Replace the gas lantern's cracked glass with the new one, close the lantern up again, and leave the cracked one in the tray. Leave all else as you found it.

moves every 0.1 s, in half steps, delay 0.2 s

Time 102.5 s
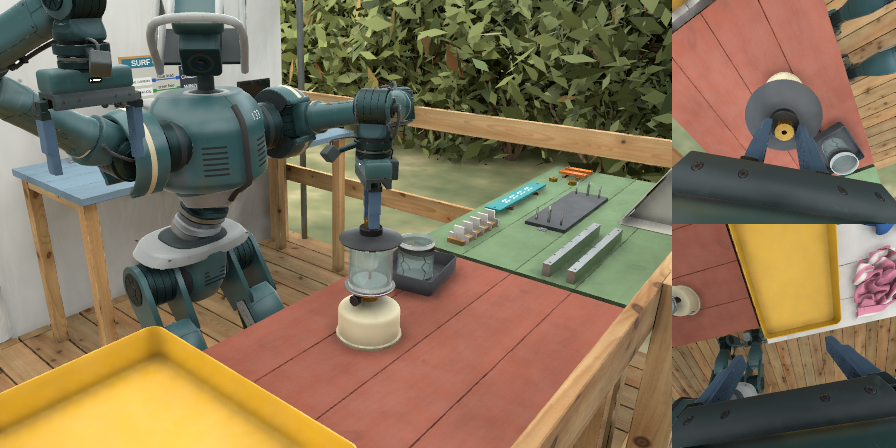C521 R415554446500600500433500425110e355528480 L514598505500600500477500597034e531555578

L498500501500394500500e498488504
L500500500500392500500
L500500500498392501500
L500500500500394503500e498488501
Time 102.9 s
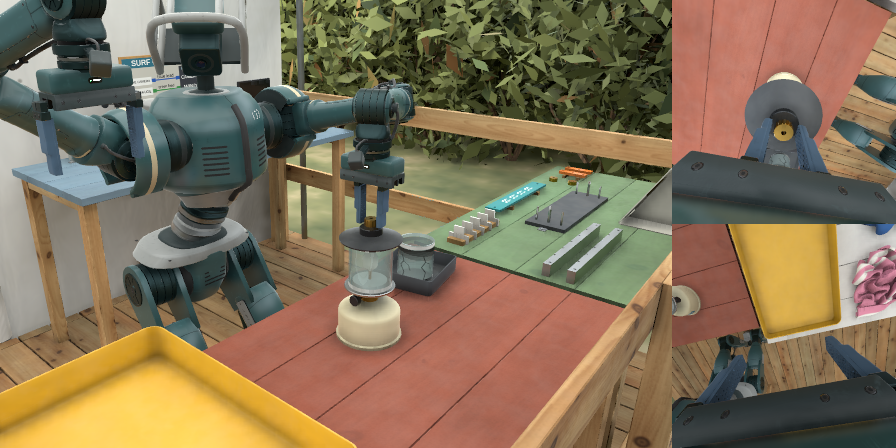C521 R415554446500600500433500425110e355528480 L514598505500600500413500550034e531553578

L500500500501394502500
L499500498500394500500
L500500500500394500500
L501500502500394500500e496484501
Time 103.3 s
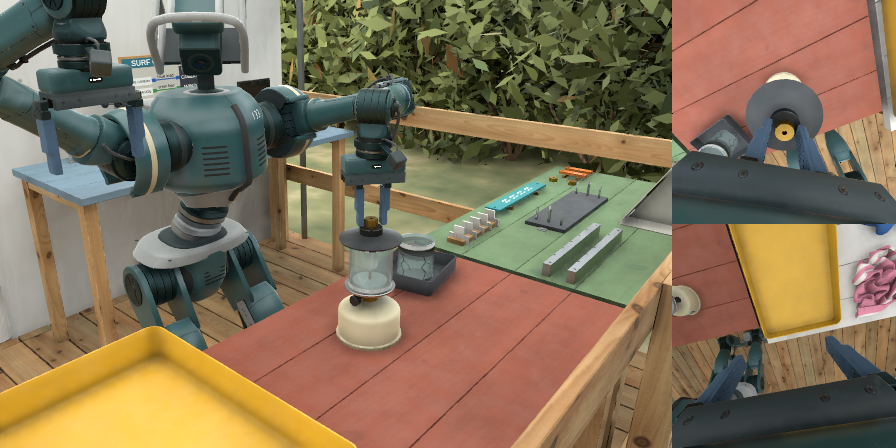C521 R415554447500600500433500425110e355528480 L514598505500600500404500471034e530551579

L500500500500394500500
L500498500498394501500
L500498500498394501500e497486503
L500500500501394502500
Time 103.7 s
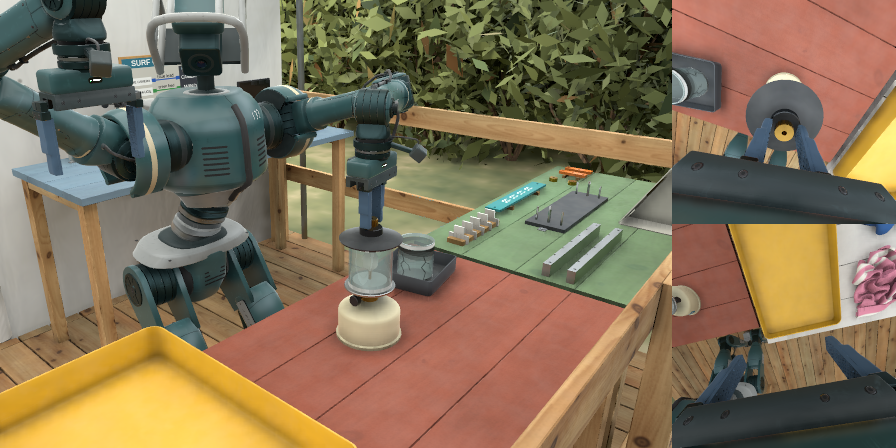C521 R415554446500600500433501425110e355528480 L514598505500600500465500406034e530548579

L500500500501398502500
L502500499500412500500e494486502
L500500500500432500500
L500500500500462500500
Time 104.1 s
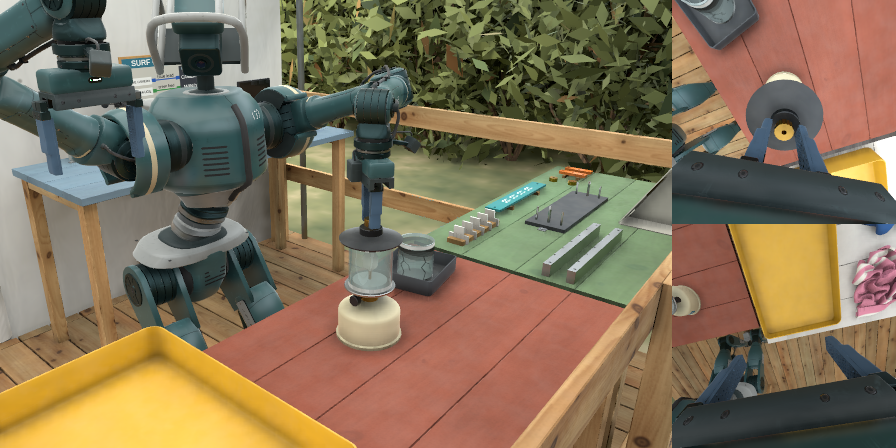C521 R415554446500600500433501425110e355528480 L514598505500600500533500406034e529546579

hold
hold
L500500500500500500486
hold
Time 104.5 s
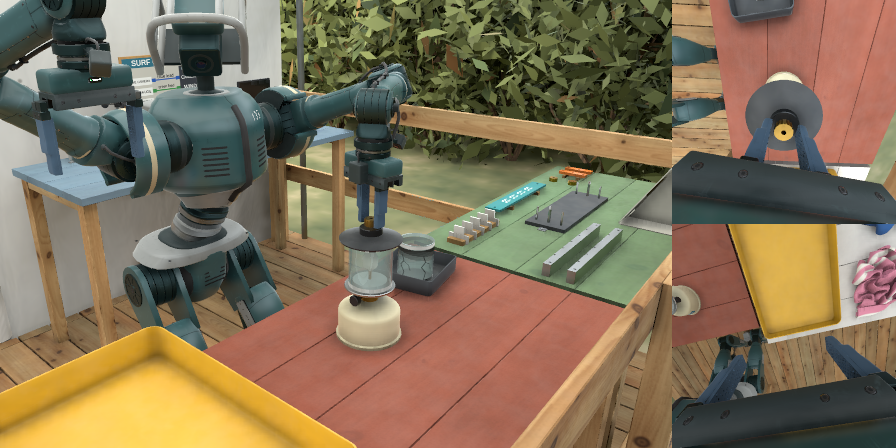C521 R415554446500600500433501425110e355528480 L514598505500600500562500421034e528544579

hold
hold
L500500500500506500500
L500500500500526500494
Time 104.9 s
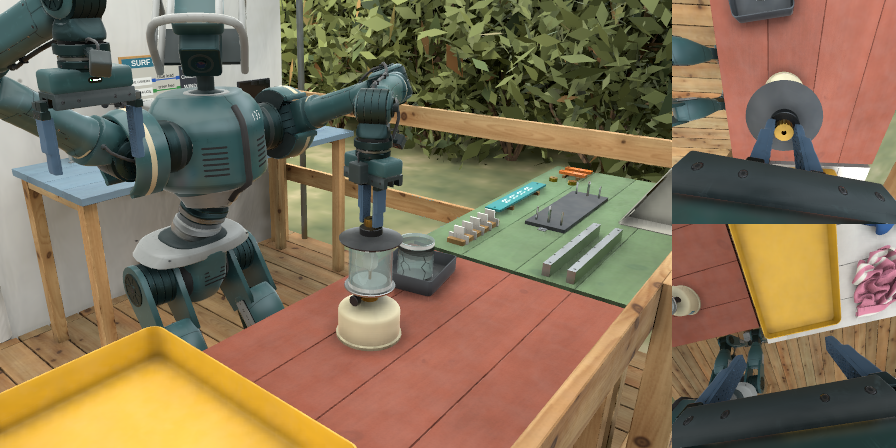C521 R415554446500600500433500425110e355528480 L514598505500600500562500422025e528544579

L500500500500550500500
L500500500499576498500e504508499
L500500500499594498500
L500500500500602500500
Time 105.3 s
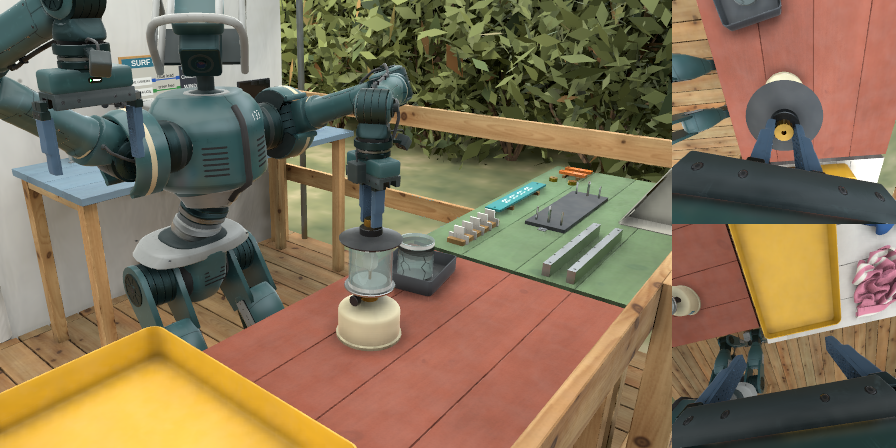C521 R415554446500600500433500425110e355528480 L514598505500600500545500411025e529545579

L500500500500606500500e503508500
L500500500500606500500
L500500500500604500500
L500500500500604500500
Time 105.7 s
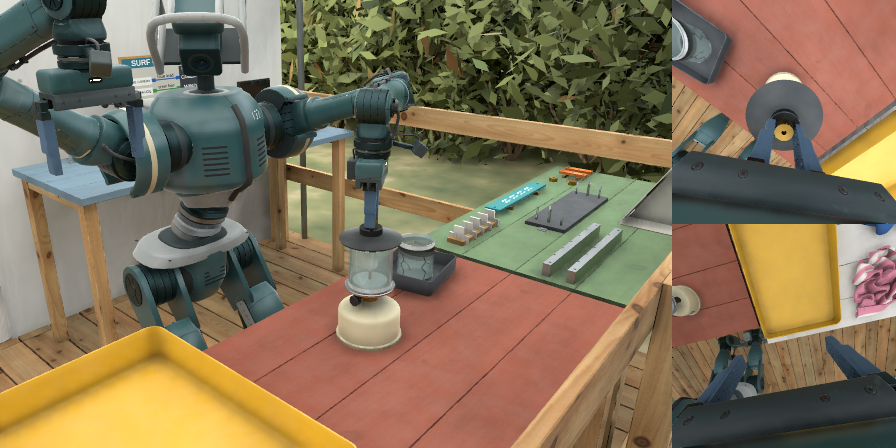C521 R415554446500600500433500425110e355528480 L514598505500600500471500404025e530548579

L500500500500606500500e503510500
L500500500500606500500
L500502500500600500500
L500500500499576498500
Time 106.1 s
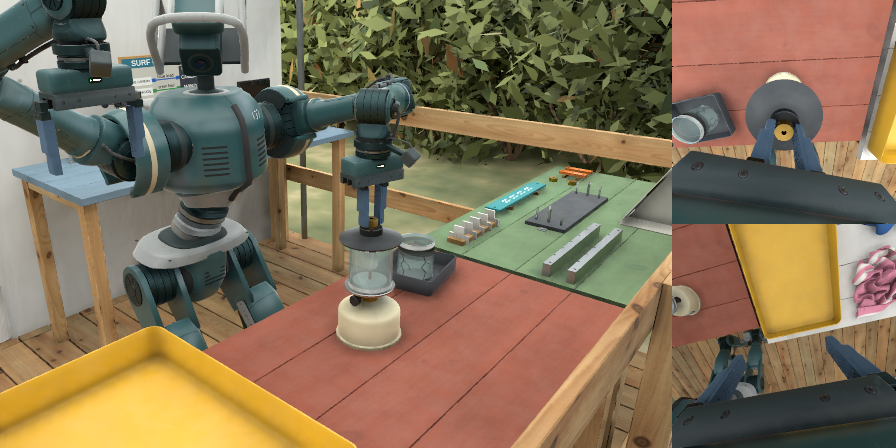C521 R415554446500600500433500425110e355528480 L514598505500600500411500454025e530550579

L500500500499548498500e501500502
L500500500500536500500
L500500500500534500500
L500500500500534500500
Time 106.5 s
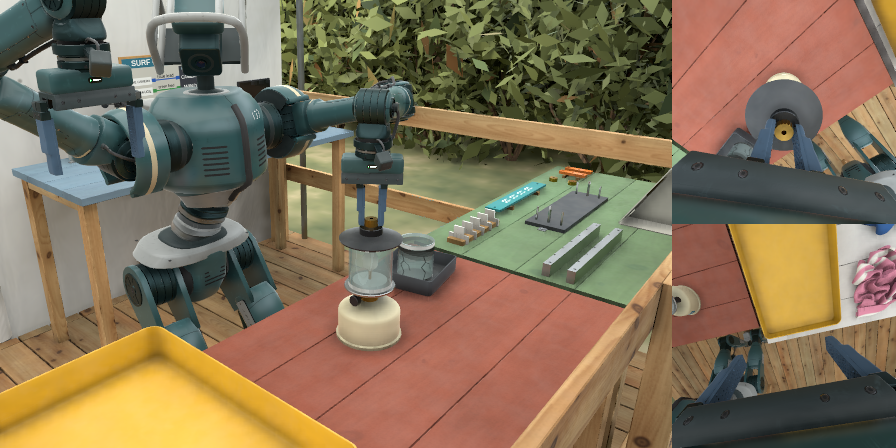C521 R415554446500600500433501425110e355528480 L514598505500600500401500511025e531552578

L500500500500540500500
L500500500500564500500e500502500
L500502500500592500500
L500502500500602500500
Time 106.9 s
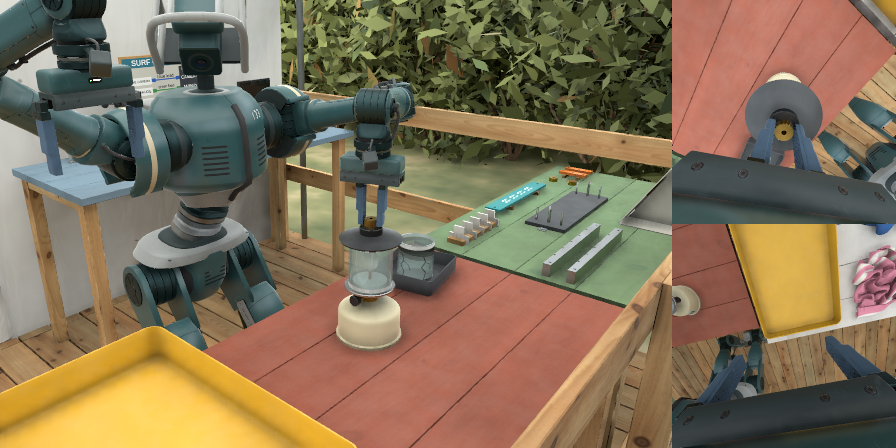C521 R415554446500600500433500425110e355528480 L514598505500600500408500538025e531553578

L500502500499604498500e502506499
L500502500499606498500
L500502500499606498500
L500502500500604500500e501508502
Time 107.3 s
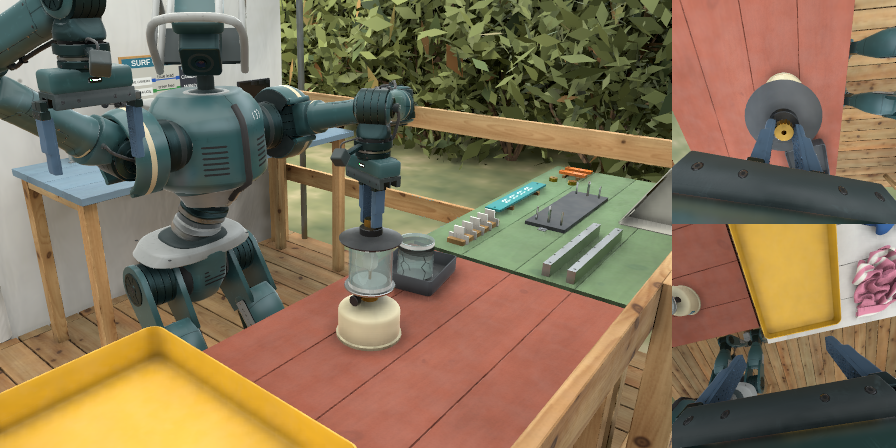C521 R415554446500600500433500425110e355528480 L514598505500600500467500594025e531555578

L500502500500604500500
L500502500499606498500
L500502500499606498500e501502502
L500502500500604500500
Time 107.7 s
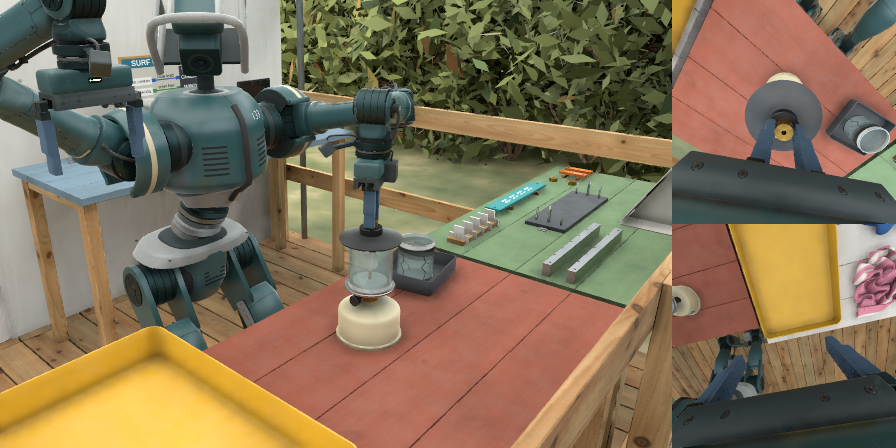C521 R415554446500600500433501425110e355528480 L514598505500600500545500589025e531557577

L500502500500602500500
L500502500500588500500
L500500500500568500500
L500500500500538500500
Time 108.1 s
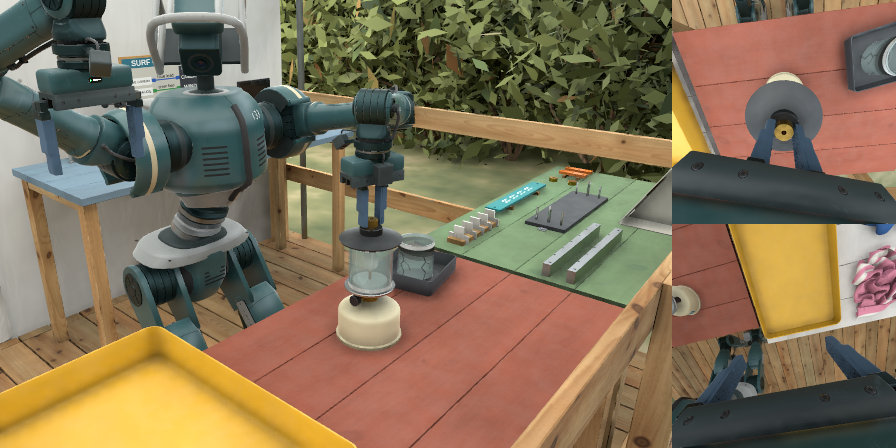C521 R415554446500600500433500425110e355528480 L514598505500600500592500540025e531558577

hold
hold
L500500500500482500510e500492503
L500500500500460500509
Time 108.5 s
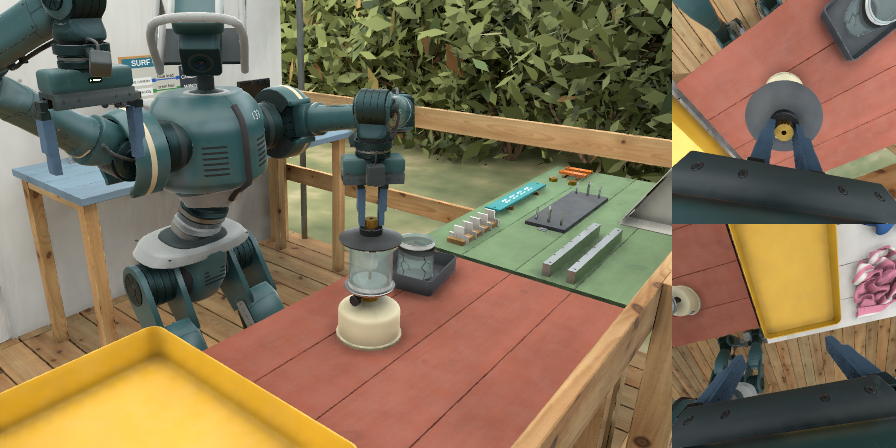C521 R415554446500600500433500425110e355528480 L514598505500600500600500509025e531559577

L500500500500430500500
L500500500500406500500
L500502500500396500500e500492503
L500502500500394500500
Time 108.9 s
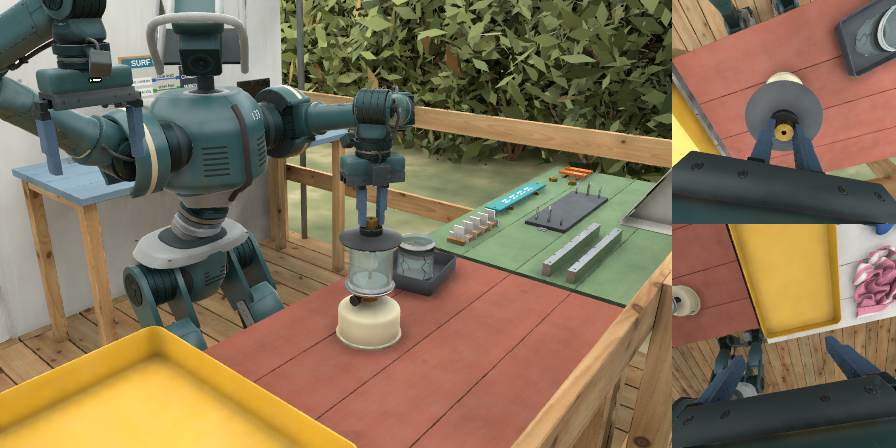C521 R415554446500600500433501425110e355528480 L514598505500600500588500547025e531558577

L500498500500394500500
L500498500500394500500e498490501
L500500500500394500500
L500500500500394500500
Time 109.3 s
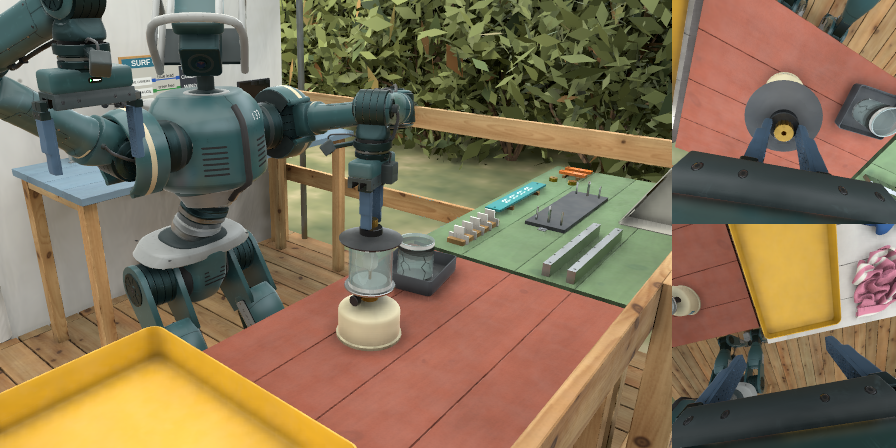C521 R415554446500600500433500425110e355528480 L514598505500600500527500596034e531556578

L500500500500394503500e500492503
L500500500500392503500
L500500500500392500500
L500500500500394500500e497488500
